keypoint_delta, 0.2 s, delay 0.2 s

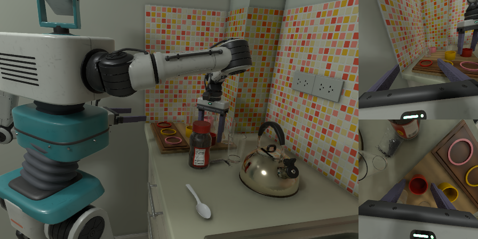R 152 389 958, 0 100 0, -79 0 61, 84. L -189 338 1064, 76 13 63, 64 1 -77, 128. Base. Camera 437, 2 32 95, 100 -5 0

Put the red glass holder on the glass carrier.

R500504499501500501501500501 L500500500 B500500500
